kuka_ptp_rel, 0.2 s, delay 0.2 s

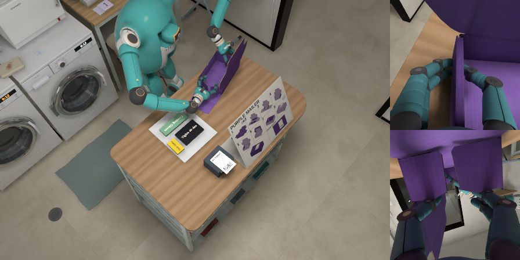R joints 64 66 -77 87 -1 53 -16, 471 -119 964, 1 99 -17, -99 3 12, 57, tips 0 -35 145, 12 39 146, -12 39 147. L joints 90 55 -96 121 -149 66 17, 515 115 913, 69 -9 -72, -3 -100 9, 10, tips 0 17 144, 12 -10 144, -12 -11 144. Torso joints 483. Base. Camera 1010 -1207 2575, -26 41 -87, 88 47 -4

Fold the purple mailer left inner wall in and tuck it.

R: PTP_REL {A1 0.00, A2 -0.05, A3 -0.01, A4 -0.12, A5 -0.01, A6 0.08, A7 0.01}
R: GRIP(62.7)
L: GRIP(0.0)
L: SET_thumb({thumb_x 0.0, thumb_y -2.4, thumb_z -1.1})
L: SET_index({index_x 0.0, index_y 4.1, index_z -0.6})
L: SET_middle({middle_x 0.0, middle_y 3.4, middle_z -1.6})
